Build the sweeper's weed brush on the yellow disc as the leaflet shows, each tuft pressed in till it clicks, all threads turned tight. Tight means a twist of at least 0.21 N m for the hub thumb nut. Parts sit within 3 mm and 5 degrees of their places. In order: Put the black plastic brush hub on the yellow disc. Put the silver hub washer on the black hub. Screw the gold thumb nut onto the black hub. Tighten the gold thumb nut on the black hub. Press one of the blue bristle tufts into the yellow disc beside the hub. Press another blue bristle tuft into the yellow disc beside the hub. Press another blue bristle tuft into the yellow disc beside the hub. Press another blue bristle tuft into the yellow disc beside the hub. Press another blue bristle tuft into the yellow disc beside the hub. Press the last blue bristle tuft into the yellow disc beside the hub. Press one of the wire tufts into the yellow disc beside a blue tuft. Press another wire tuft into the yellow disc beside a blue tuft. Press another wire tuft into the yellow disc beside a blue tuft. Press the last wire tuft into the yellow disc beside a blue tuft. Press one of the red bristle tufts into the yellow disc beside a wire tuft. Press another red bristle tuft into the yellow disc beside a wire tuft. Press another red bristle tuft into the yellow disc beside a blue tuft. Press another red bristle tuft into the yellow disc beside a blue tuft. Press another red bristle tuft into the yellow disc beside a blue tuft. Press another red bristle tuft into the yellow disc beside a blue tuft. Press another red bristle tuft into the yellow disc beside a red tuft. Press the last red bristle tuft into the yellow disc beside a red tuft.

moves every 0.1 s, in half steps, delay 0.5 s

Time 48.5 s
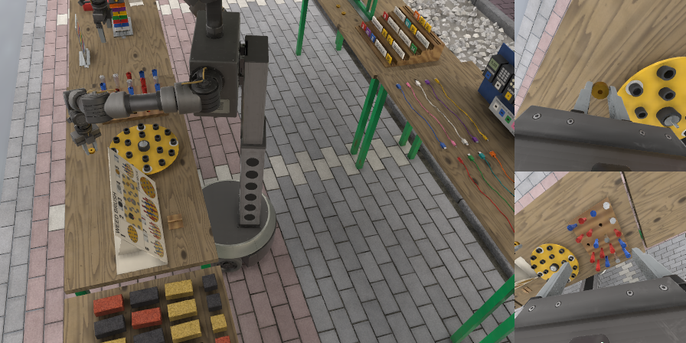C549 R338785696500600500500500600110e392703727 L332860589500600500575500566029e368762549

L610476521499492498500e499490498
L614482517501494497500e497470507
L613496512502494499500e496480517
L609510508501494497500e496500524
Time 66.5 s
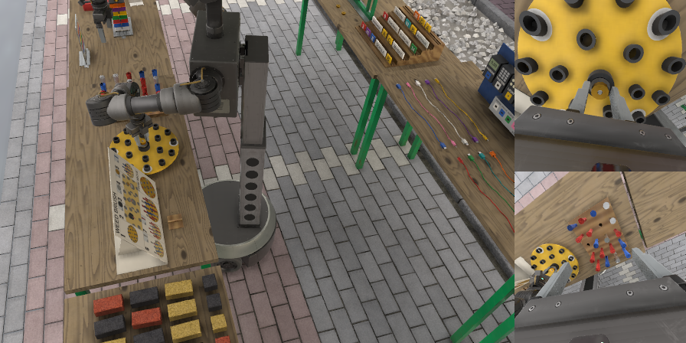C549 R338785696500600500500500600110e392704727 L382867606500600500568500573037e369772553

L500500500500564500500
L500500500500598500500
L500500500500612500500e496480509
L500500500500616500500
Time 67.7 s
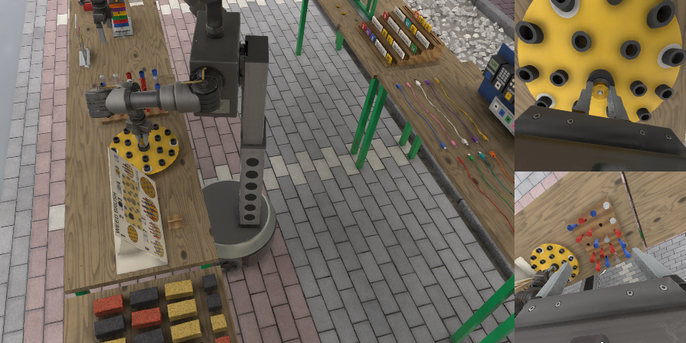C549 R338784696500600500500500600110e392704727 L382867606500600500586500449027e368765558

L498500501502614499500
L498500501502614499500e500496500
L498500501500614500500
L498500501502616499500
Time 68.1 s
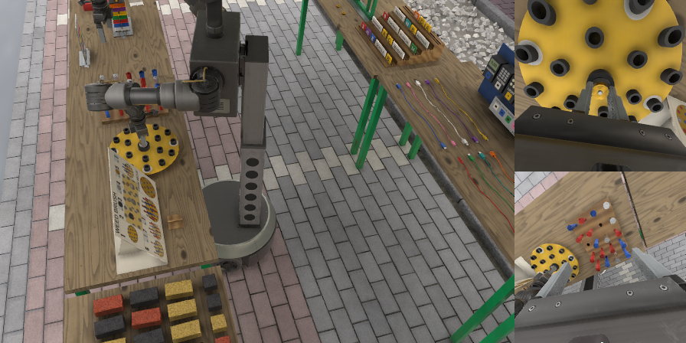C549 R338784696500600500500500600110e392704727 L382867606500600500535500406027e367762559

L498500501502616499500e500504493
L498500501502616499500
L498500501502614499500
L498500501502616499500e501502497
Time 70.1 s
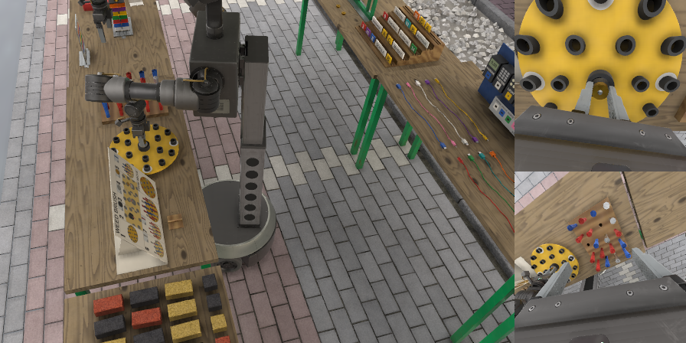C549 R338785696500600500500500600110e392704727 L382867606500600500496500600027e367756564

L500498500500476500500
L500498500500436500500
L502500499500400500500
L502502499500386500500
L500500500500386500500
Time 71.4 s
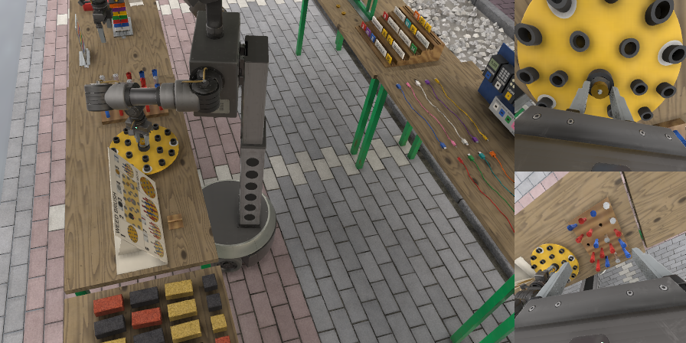C549 R338785696500600500500500600110e392704727 L382867606500600500401500517037e368763559

L500500500500386500500
L500500500500384500500
L502500499499386498500
L500500500499386498500
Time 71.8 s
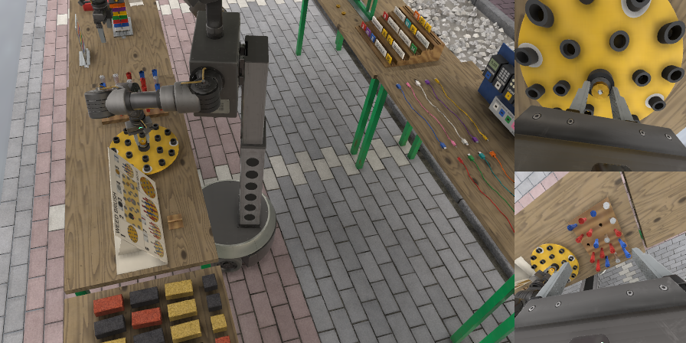C549 R338785696500600500500500600110e392704727 L382867606500600500419500442037e368767556

L500500500500384500500
L500500500498384501500e499496506
L503500501498384501500e496486509
L500498500500386500500
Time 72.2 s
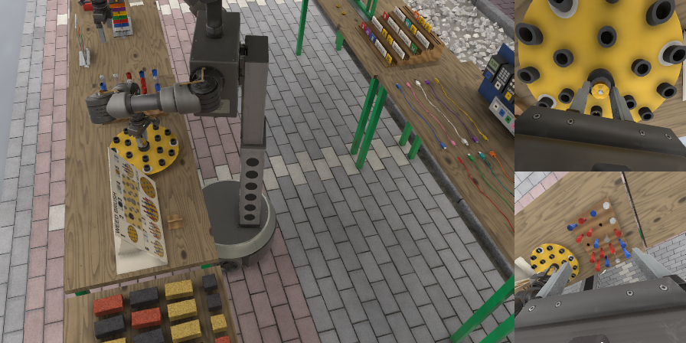C549 R338785696500600500500500600110e392704727 L382867606500600500483500401037e369771554

L500500500500384500500
L499500498499386498500e499496503
L500500500499386498500
L500498500500384500500e500498500
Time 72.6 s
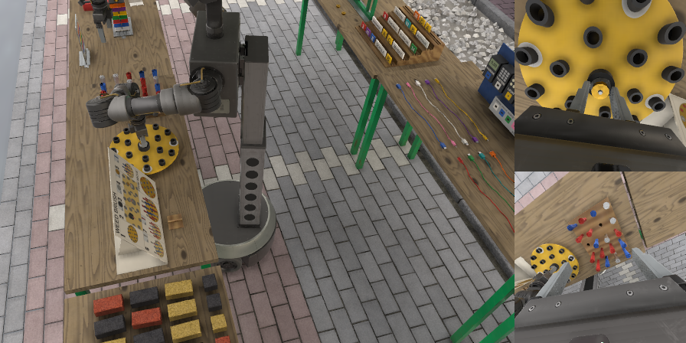C549 R338785696500600500500500600110e392704727 L382867606500600500557500418037e369772554

L503502501500384500500e499496503
L500500500500386500500e498490504
L500500500500386500500
L500498500500408500500
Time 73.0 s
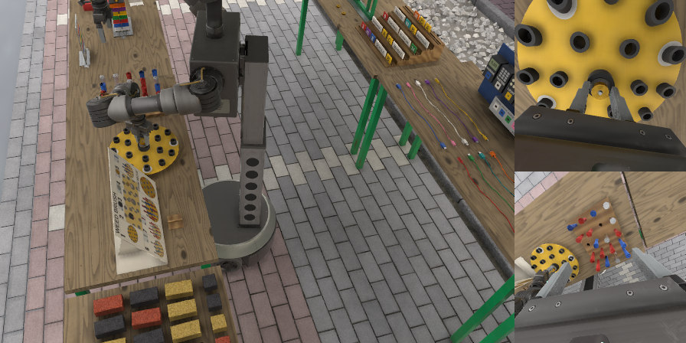C549 R338784696500600500500500600110e392704727 L382867606500600500598500483037e369772554

L502500499500448500500
L500500500
hold
L500500500500502500476
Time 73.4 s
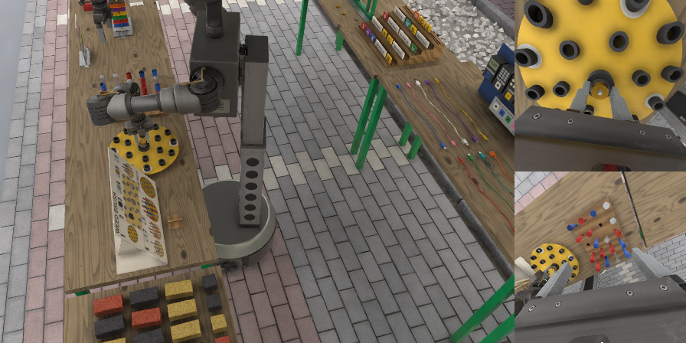C549 R338785696500600500500500600110e392704727 L382867607500600500582500557037e369772553

hold
hold
hold
hold
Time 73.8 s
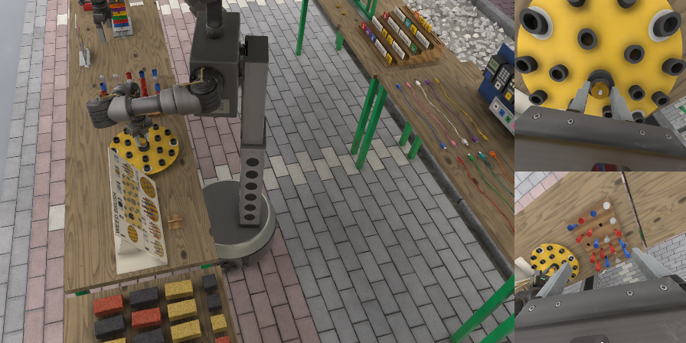C549 R338785696500600500500500600110e392704727 L382867606500600500567500574037e369774553

hold
L500500500500522500500
L500500500500564500500e497484507
L500500500500600500500
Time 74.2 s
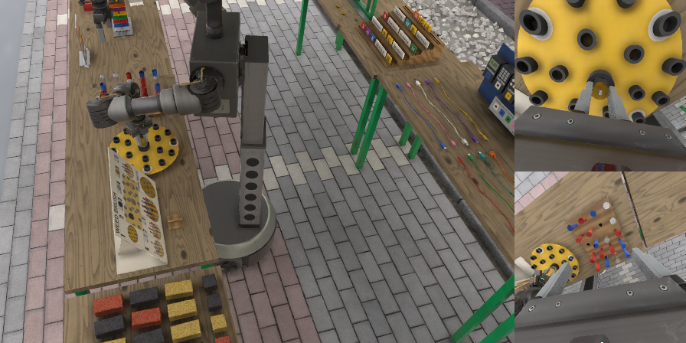C549 R338785696500600500500500600110e392704727 L382867606500600500567500574027e369774553

L500500500500614500500
L500500500500616500500
L500500500500614500500e496478512
L500500500500614500500
L499500498500616500500
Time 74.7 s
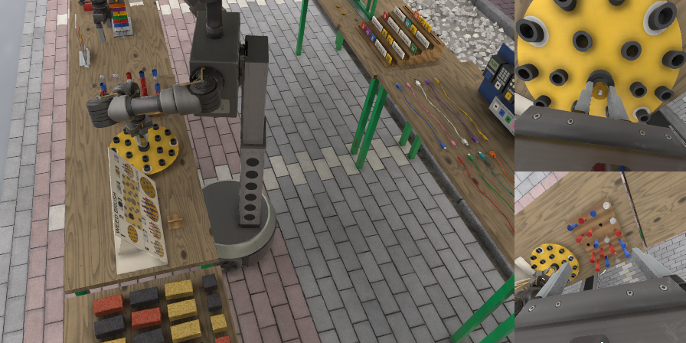C549 R338785696500600500500500600110e392704727 L382867606500600500579500561027e369772553

L499500498500616500500
L499500498500616500500e497474514
L499500498500616500500
L498500501500616500500
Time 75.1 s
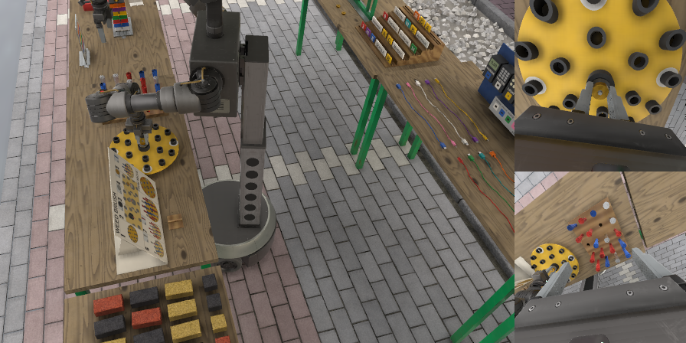C549 R338785696500600500500500600110e392704727 L382867606500600500598500478027e368768556

L498500501500614500500
L498500501502614499500
L498500501502616499500e498476513
L498500501500616500500e499490506
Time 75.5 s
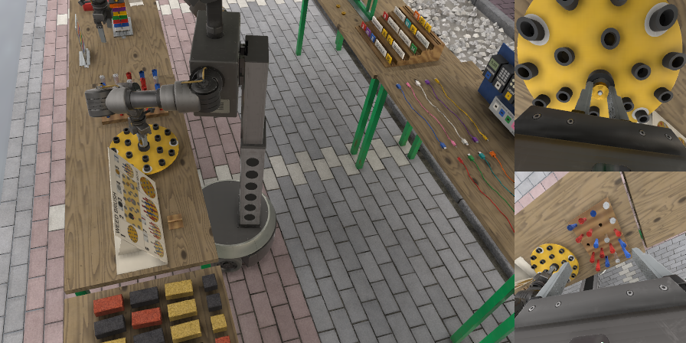C549 R338784696500600500500500600110e392704727 L382868606500600500553500415027e368763559

L498500501500614500500
L498500501502616499500
L498500501502616499500e502504499
L498500501502616499500
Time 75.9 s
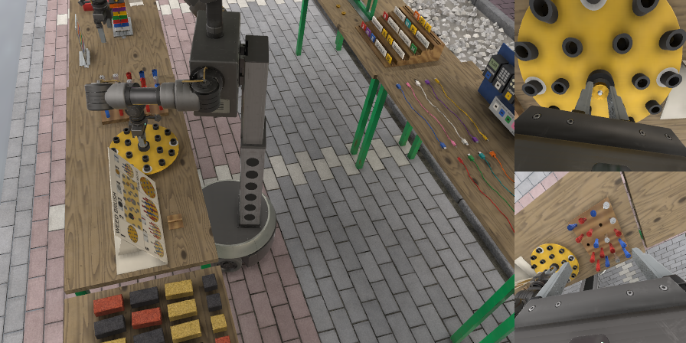C549 R338784696500600500500500600110e392704727 L382868606500600500477500403027e367760561

L499500503502614499500
L499500503502616499500e501504497
L499500503502616499500
L499500503502616499500
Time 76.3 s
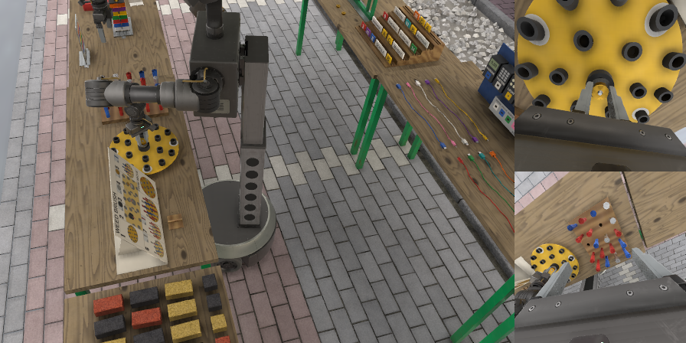C549 R338784696500600500500500600110e392704727 L382868606500600500421500439027e367759562

Re498500501 L501500502502616499500e500504496
L501500502502614499500e500506488
L501500502502614499500
L501500502502616499500
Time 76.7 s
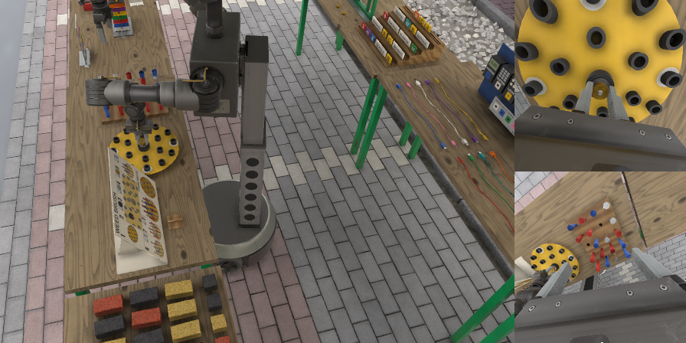C549 R338785696500600500500500600110e392704727 L382868606500600499401500513027e367759562

L501500502500594500500
L501500502500550500500
hold
hold
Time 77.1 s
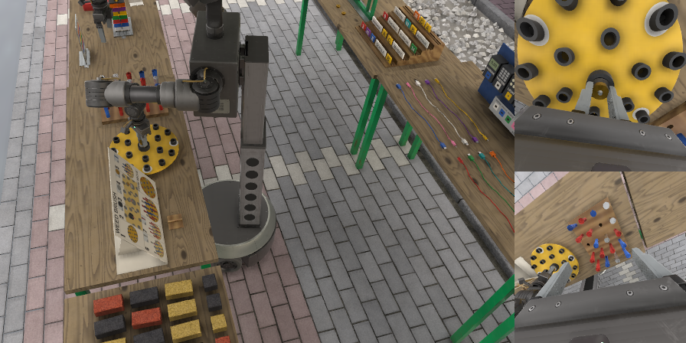C549 R338785696500600500500500600110e392704727 L382868606500600500447500585027e367759562

hold
L501500502500500500510
hold
hold
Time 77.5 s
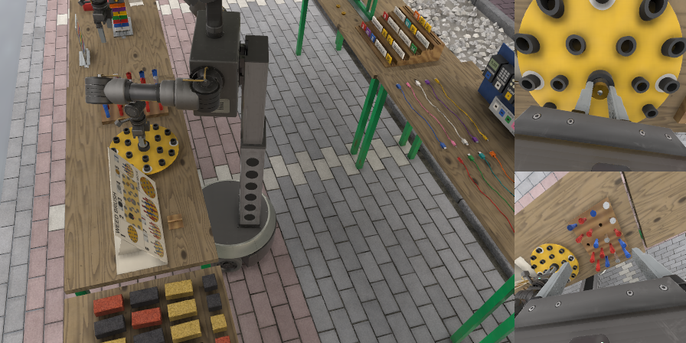C549 R338785696500600500500500600110e392704727 L382868606500600500496500600027e367757563

hold
L501500497500476500500
L501500497500436500500
L500500500500400500500
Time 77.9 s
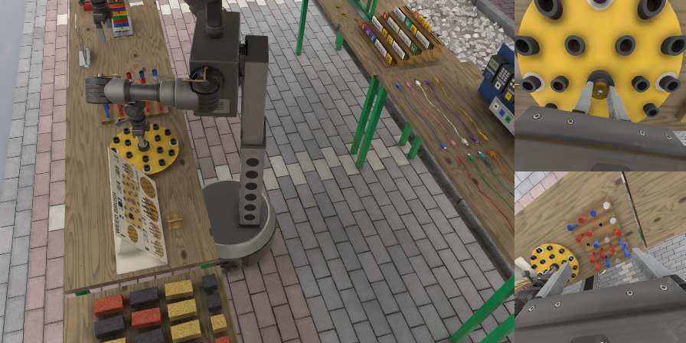C549 R338785696500600500500500600110e392704727 L382868606500600500497500600034e367757563

L500498500500386500500
L500500500500384500500
L500500500500384500500
L500500500500386500500e502520487
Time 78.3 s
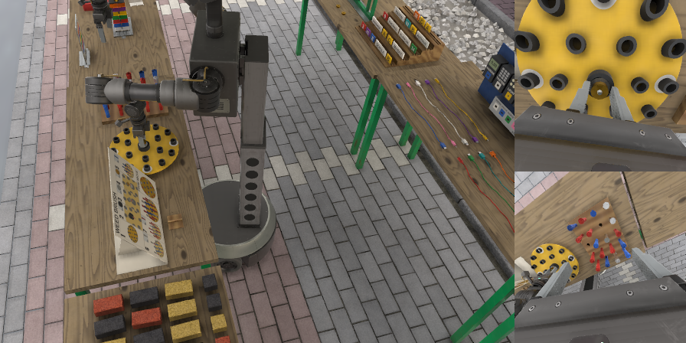C549 R338785696500600500500500600110e392704727 L382868606500600500479500598037e367758562

L502500499500384500500
L502500499500384500500
L500500500500384500500e502516487
L499500498500386500500
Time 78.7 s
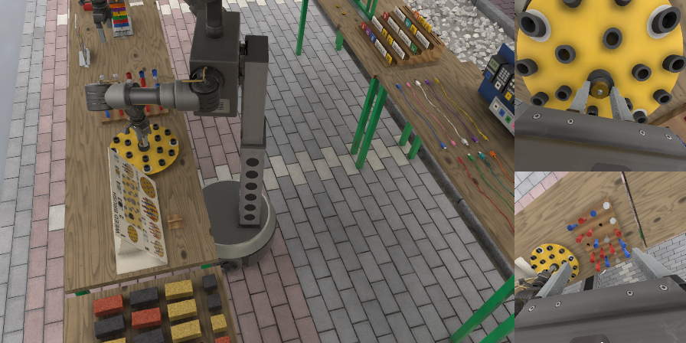C549 R338785696500600500500500600110e392704727 L382868607500600500417500555037e368763559

L500500500500386500500
L500500500500384500500
L501500502500384500500
L500500500500384500500
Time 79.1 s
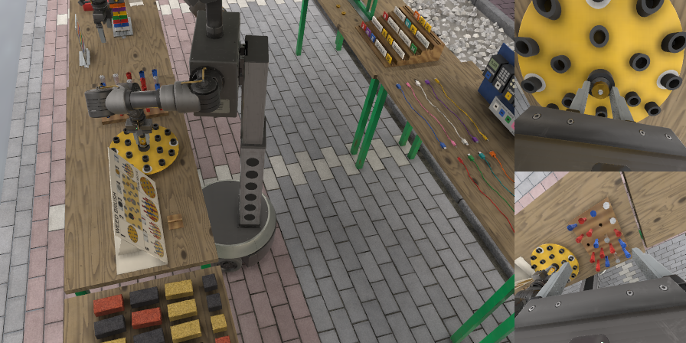C549 R338785696500600500500500600110e392704727 L382868606500600500402500479037e368767556

L502500499499384498500e503514498
L500500500499384498500
L500500500500384500500e499492506
L500500500498384501500
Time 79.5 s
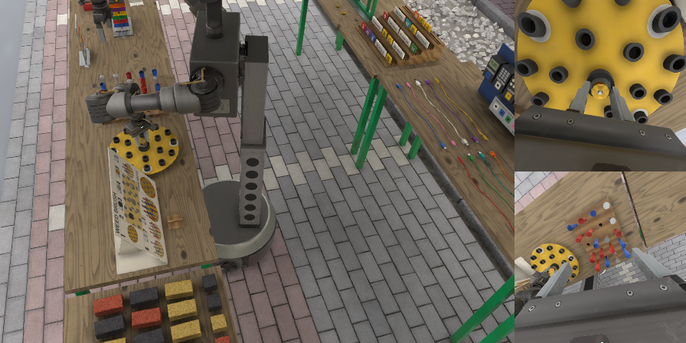C549 R338785696500600500500500600110e392704727 L382868606500600500445500416037e369771554

L500498500498386501500
L500500500500384500500e502506499
L500500500500384500500e498492501
L500500500500386500500
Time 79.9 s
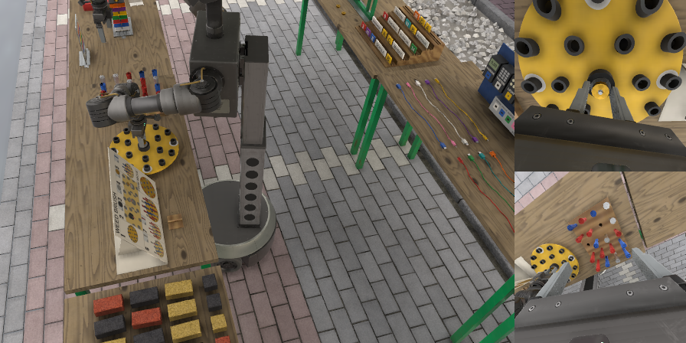C549 R338785696500600500500500600110e392704727 L382868606500600500521500402037e369773553

L503500501500384500500e500502500
L502500499500408500500
L500498500500450500500e498494501
L500500500
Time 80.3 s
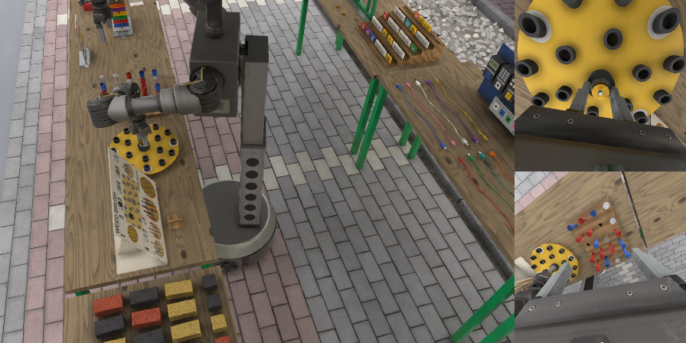C549 R338784696500600500500500600110e392704727 L382868606500600500584500445037e369772553

L500500500500498500500
L500500500500500500476
hold
hold
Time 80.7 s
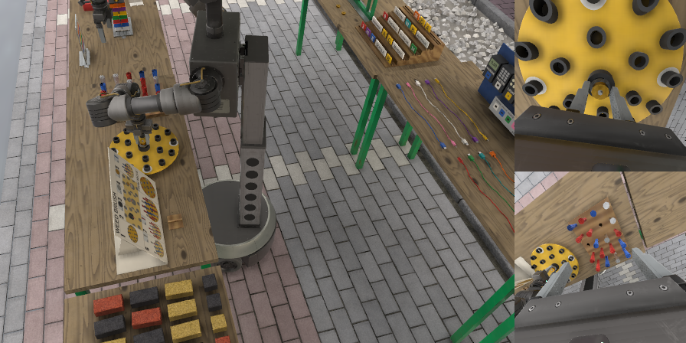C549 R338785696500600500500500600110e392704727 L382868606500600500600500503037e369773553

hold
hold
hold
L500500500500522500500
L500500500500562500500
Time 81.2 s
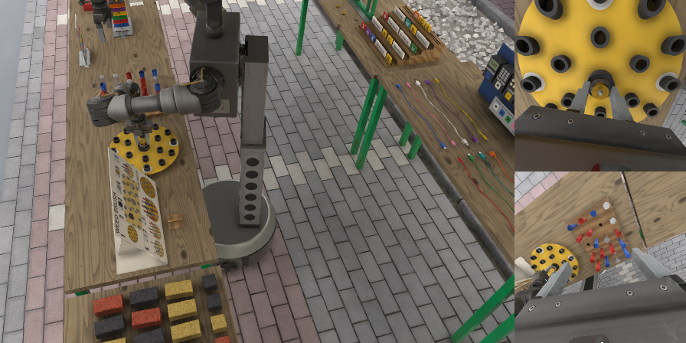C549 R338785696500600500500500600110e392704727 L382868606500600500600500503029e369773553

L500500500500594500500
L500500500500608500500e496480509
L500500500500610500500
L500500500500610500500
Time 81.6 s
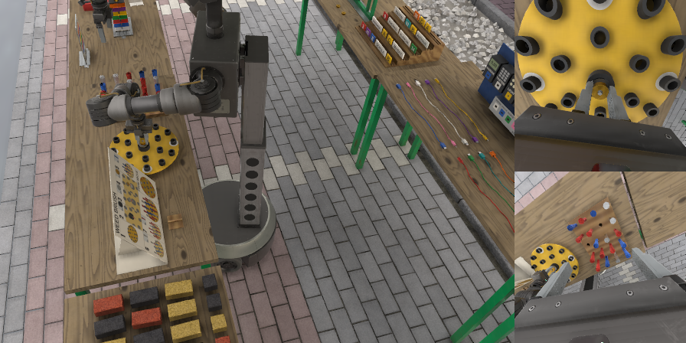C549 R338785696500600500500500600110e392704727 L382868606500600500600500499027e369772554

L500500500500610500500e496476512
L500500500500610500500
L498500501500610500500
L498500501500610500500
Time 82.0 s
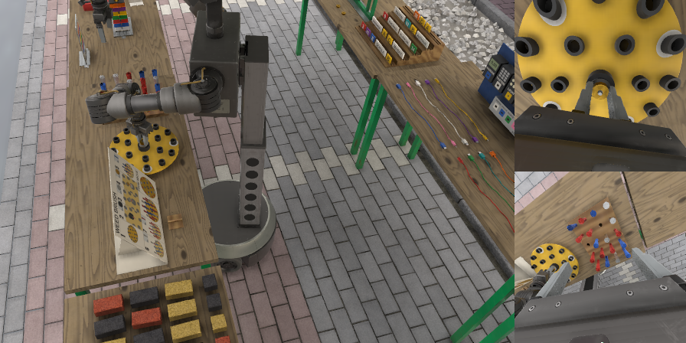C549 R338784696500600500500500600110e392704727 L382868606500600500577500436027e368769555

L498500501500610500500
L498500501500610500500e497474514
L498500501500610500500
L498500501500610500500
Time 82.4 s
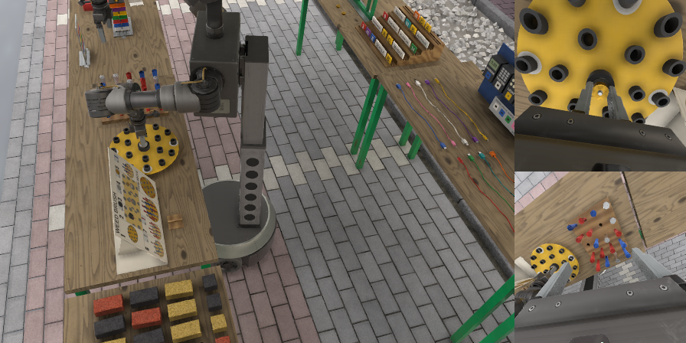C549 R338785696500600500500500600110e392704727 L382868606500600500513500401027e368765557

L498500501500610500500
L498500501500610500500e499494503
L498500501500610500500
L499500503500610500500
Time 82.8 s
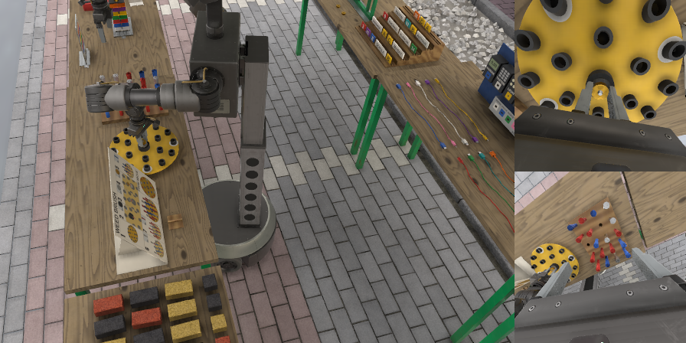C549 R338784696500600500500500600110e392704727 L382868606500600500450500413027e368763559

L499500503500588500500
L499500503500548500500
hold
hold
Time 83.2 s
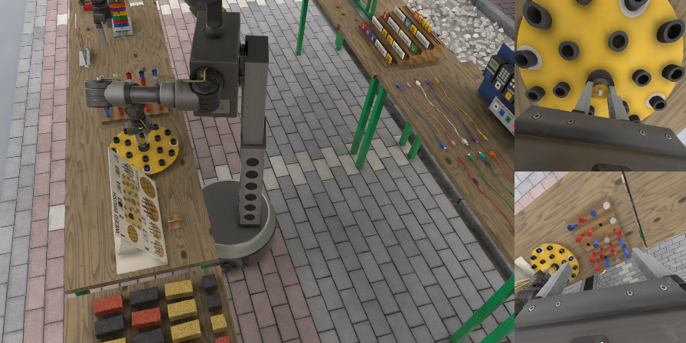C549 R338784696500600500500500600110e392704727 L382868606500600500402500479027e367759561

hold
L501500502500504500515
hold
hold
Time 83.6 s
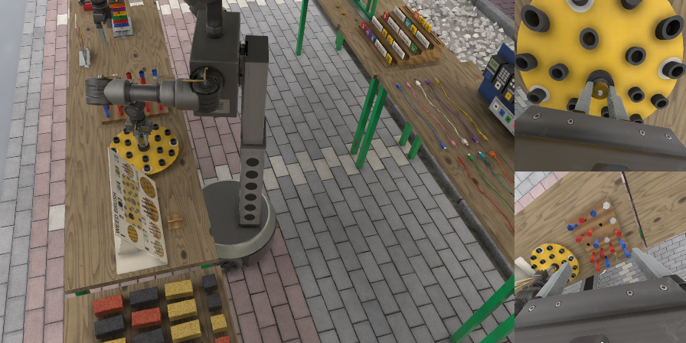C549 R338785696500600500500500600110e392704727 L382868606500600500402500518027e367758563

hold
hold
hold
hold
hold
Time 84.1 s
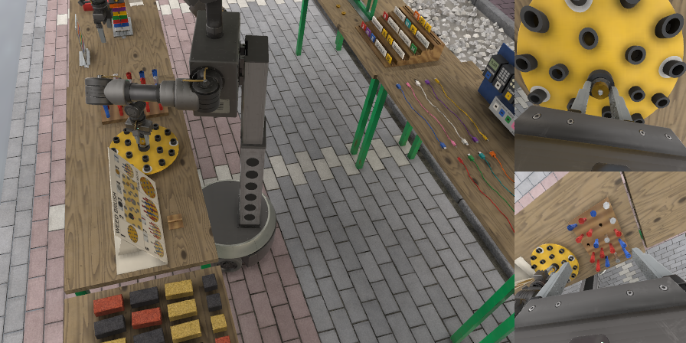C549 R338785696500600500500500600110e392704727 L382868606500600500402500519042e367758563

L499458498
L499416494
L497386483
L498384471
L496384455
L495390442
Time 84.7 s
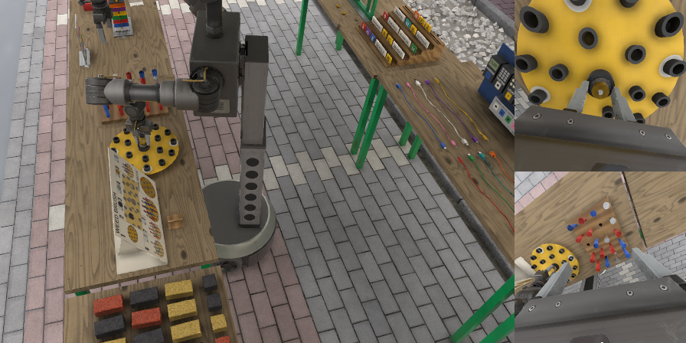C549 R338785696500600500500500600110e392704727 L382868606500600500402500519042e367756562

L494396429
L492404423e545416406
L491410414e554424398
L490416408e564432394
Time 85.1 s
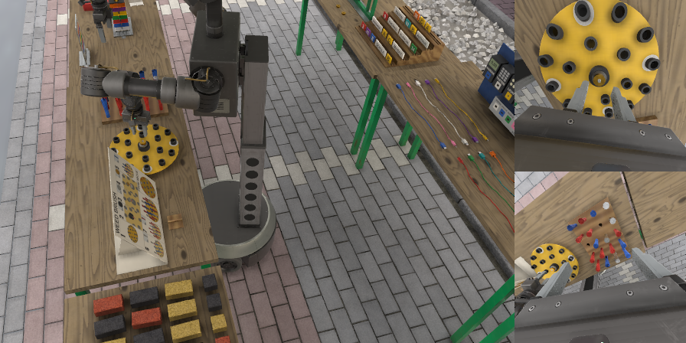C549 R338785696500600500500500600110e392704727 L381846603499600500402499519042e369737554

L491422402e570446393
L489426399e576456392
L489432394e581466398
L488440392e582476405
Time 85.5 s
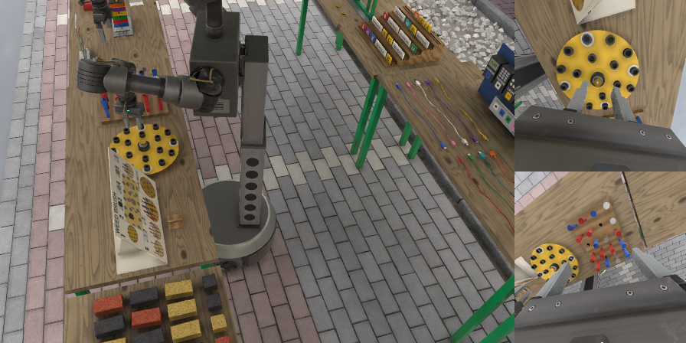C549 R338785696500600500500500600110e392704727 L380826589499600500402499519042e378720535

L488450390e581490410
L490468393e571504421
L492508423e537520449
L495542458
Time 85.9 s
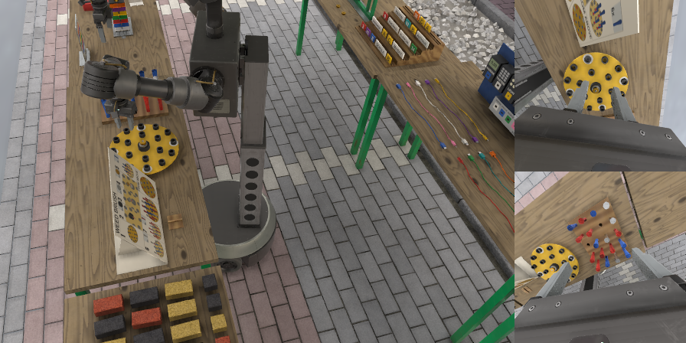C549 R338785696500600500500500600110e392704727 L377810569500600500402500519042e393711514

L497542488
hold
hold
hold
